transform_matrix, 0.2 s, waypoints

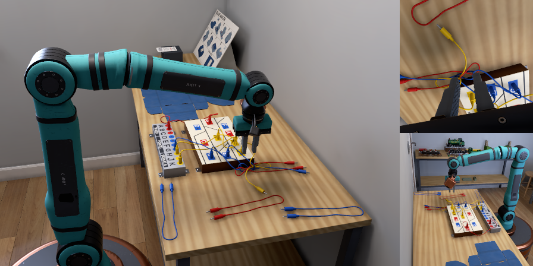R 617 -110 930, 4 11 -99, -96 29 -1, 22. Camera 20 -981 1604, 37 78 -51, 90 -43 1
matrix: -0.285 -0.958 0.041 0.617 -0.952 0.288 0.106 -0.110 -0.113 -0.008 -0.994 0.930; gripper: 0.022

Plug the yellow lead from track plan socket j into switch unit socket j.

matrix: 0.248 -0.968 0.035 0.620 -0.960 -0.250 -0.124 -0.139 0.129 -0.003 -0.992 0.910
